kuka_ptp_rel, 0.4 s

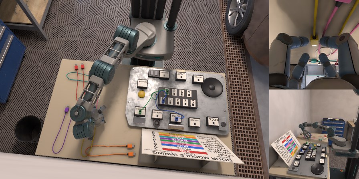R joints 36 -18 72 34 -34 109 151, 570 -227 34, -55 -1 -83, -57 -72 39, 42, tips 0 -31 158, 31 0 157, 0 30 157, -30 0 158. Torso joints 593. Base. Camera 830 6 1074, -38 -3 -93, -11 99 1

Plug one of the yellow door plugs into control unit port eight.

PTP_REL {A1 0.74, A2 -2.03, A3 -1.19, A4 2.65, A5 -0.28, A6 -1.44, A7 1.60}
GRIP(42.0)
